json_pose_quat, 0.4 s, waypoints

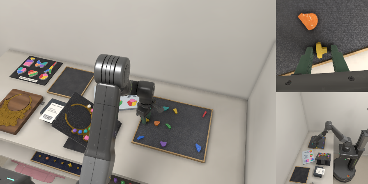R 590 -40 25, 0 0 -100, -95 30 0, 33. Base. Camera -178 -249 1084, 65 21 -73, 29 -96 -2
{"arm": {"position": [0.590, -0.040, 0.025], "rotation": [0.000, -0.591, 0.806, 0.000], "gripper": 0.033}, "base": [0.000, 0.000, 0.000]}

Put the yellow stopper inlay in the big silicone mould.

{"arm": {"position": [0.590, -0.040, 0.026], "rotation": [0.000, -0.597, 0.802, 0.000], "gripper": 0.016}}
